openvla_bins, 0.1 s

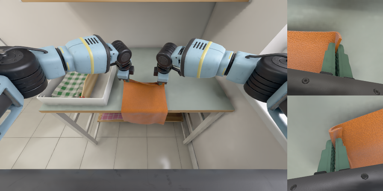R 96 -77 625, 1 41 91, -12 91 -41, 4. L -94 -94 639, 0 41 91, 14 -90 40, 3. Base. Head 0 52. Camera 1279, 0 -62 -78

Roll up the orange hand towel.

128 127 128 128 128 130 0 128 128 128 128 128 128 0 146 128 128 128 128
